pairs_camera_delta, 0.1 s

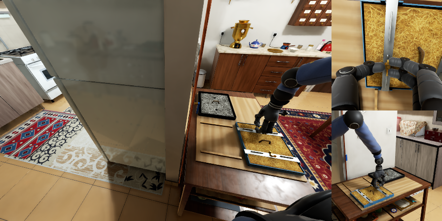R 589 117 776, 0 77 64, -20 63 -75, 5, tips 0 -15 158, 15 13 159, -15 13 160. Base. Camera 655, -1 -77 -64

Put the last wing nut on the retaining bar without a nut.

position x=+6 y=+3 z=+1 grip=-5 thumb thumb_x=+0 thumb_y=+3 thumb_z=-2 index index_x=+0 index_y=-2 index_z=-1 middle middle_x=+0 middle_y=-2 middle_z=-1 | base forward=+0 left=+0 turn_left=+0.0
